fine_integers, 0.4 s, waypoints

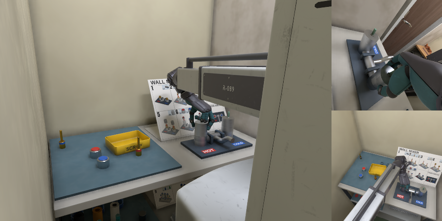R 640 -167 100, 0 0 -100, -74 -68 0, 51, tips 15 14 122, 24 80 123, 7 81 124, -8 31 78, -18 33 70. Base. Camera -147 353 433, 88 -39 -28, -40 -92 2
64044,-16700,9968,-28755,12631,-23,5092,1547,1447,12242,2393,8026,12280,658,8052,12366,-835,3128,7771,-1849,3251,7005,0,0,0

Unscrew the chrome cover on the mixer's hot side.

64086,-16712,9888,-31253,2641,-63,3342,1547,2871,11936,2282,7019,12181,555,6842,12063,-826,2987,7227,-1614,3161,6484,-13,29,0
